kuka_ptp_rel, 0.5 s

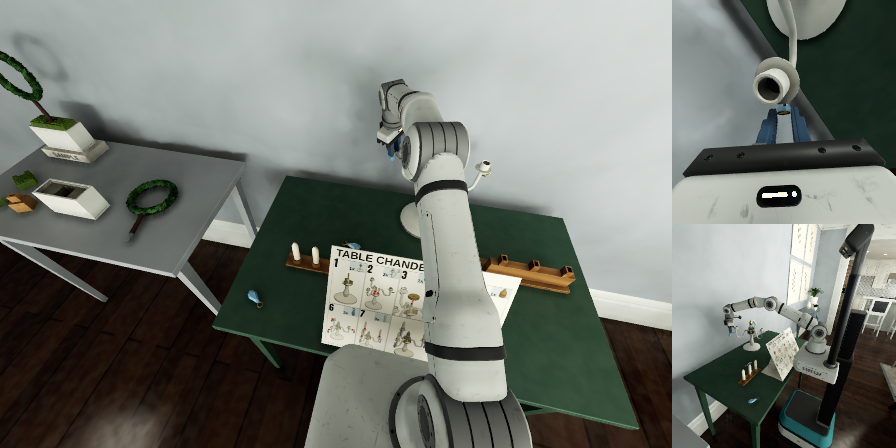R joints -14 62 47 -12 61 -38, 820 153 972, 23 -13 -96, -82 52 -26, 19. Torso joints 545. Base. Head 13 52. Camera -2 167 1570, 60 14 -78, 23 -97 0

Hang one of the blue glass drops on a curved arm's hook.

PTP_REL {A1 0.22, A2 0.04, A3 0.88, A4 -1.33, A5 0.94, A6 2.85}
GRIP(17.6)
